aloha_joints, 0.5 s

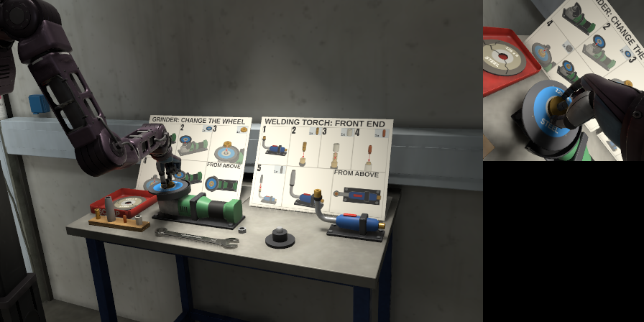R joints -9 20 11 97 23 -54 -3, 407 -316 110, 0 0 -100, 100 -9 0, 22, tips 13 15 105, 13 62 105, 5 38 53, -8 35 47, -18 34 43. Torso joints 939. Base. Camera -853 -672 550, 95 9 -29, 7 -99 -7
[-0.159, 0.352, 0.184, 1.687, 0.400, -0.941, -0.046, 0.27, 0.013, 0.015, 0.105, 0.013, 0.062, 0.105, 0.005, 0.038, 0.053, -0.008, 0.035, 0.047, -0.018, 0.034, 0.043, 0.939, 0.000, 0.000, 0.000]

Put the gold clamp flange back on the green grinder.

[-0.161, 0.351, 0.184, 1.688, 0.399, -0.940, -0.046, 0.38, 0.013, 0.008, 0.105, 0.013, 0.069, 0.105, 0.005, 0.037, 0.055, -0.008, 0.035, 0.048, -0.018, 0.033, 0.045, 0.939, 0.000, 0.000, 0.000]
